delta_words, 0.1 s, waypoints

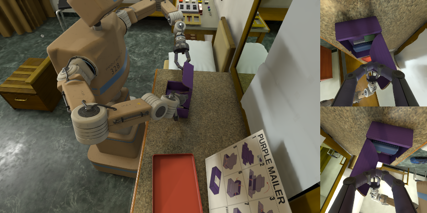R 92 613 613, 29 55 78, -95 26 17, 0, tips 0 -2 143, 0 8 145. L 127 614 847, 6 56 -83, 96 -25 -10, 0, tips 0 6 145, 0 -5 146. Base. Camera 785, 0 75 66, 100 0 0

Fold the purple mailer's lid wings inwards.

R right 7 up 1 away 25 cw 3 tipright 5 open 1t500510495i500479489 L left 1 up 1 near 28 tipnear 1 ccw 3 tipright 5 open 1t500494498i500511495 B500500500
